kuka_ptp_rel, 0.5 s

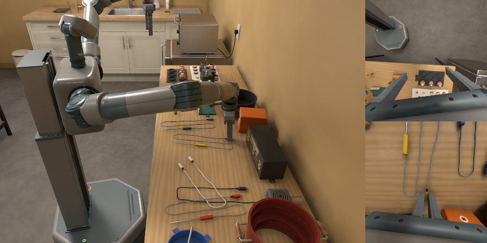R joints 111 29 -124 83 106 -68 70, 716 -227 16, 9 -4 -99, 40 92 0, 11. L joints -3 124 18 87 124 -103 7, 444 574 341, 0 0 -100, 0 100 0, 128. Torso joints 603. Base. Camera 230 -1222 814, 20 81 -55, 97 -23 1

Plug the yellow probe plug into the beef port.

R: PTP_REL {A1 3.81, A2 0.50, A3 1.29, A4 -0.81, A5 2.77, A6 -4.19, A7 -2.01}
R: GRIP(0.0)
L: PTP_REL {A1 0.05, A2 0.02, A3 0.00, A4 -0.05, A5 0.02, A6 -0.06, A7 -0.03}
